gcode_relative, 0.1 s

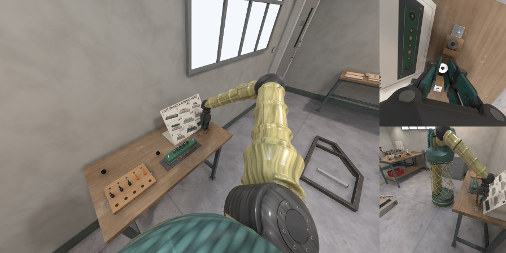R 678 -741 859, 0 0 -100, -100 -2 0, 18. Base. Camera 114 -72 1608, 57 -50 -65, -66 -75 -1

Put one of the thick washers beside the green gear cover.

G91 G1 X-0.2 Y2.5 Z8.1 A0.0 B0.0 C0.0 S0.0
